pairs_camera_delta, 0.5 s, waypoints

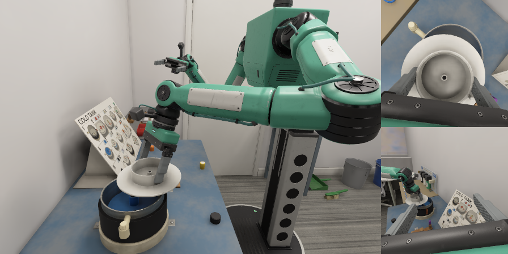R -110 -287 951, -41 36 -84, -89 -35 28, 110. L -111 115 552, -31 94 11, -57 -28 77, 98. Base. Camera 471, 4 -95 -32

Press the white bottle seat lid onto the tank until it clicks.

R: position x=+0 y=+0 z=+0 rotation rx=-0.1 ry=+0.0 rz=+0.1 | L: position x=-43 y=+26 z=-5 rotation rx=-0.1 ry=+0.1 rz=+0.2 grip=-10 | base forward=+0 left=+0 turn_left=+0.0
